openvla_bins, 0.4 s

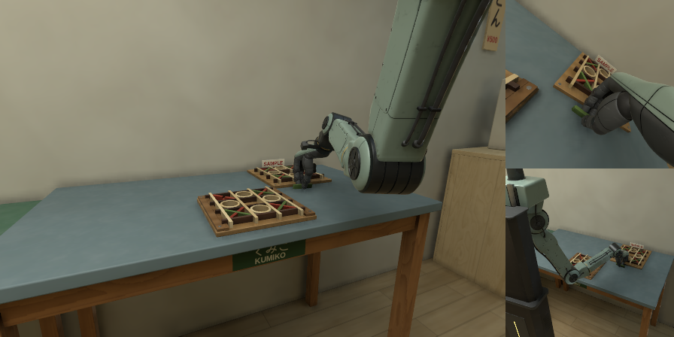R 183 52 933, -4 94 33, -31 -33 89, 4, tips 20 43 148, 31 67 150, 8 66 150, -13 49 74. Base. Camera 278, 0 -98 -22

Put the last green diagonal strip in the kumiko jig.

128 119 126 128 128 128 0 128 128 128 128 128 128 128 128 128 128 129 126 128 128 128
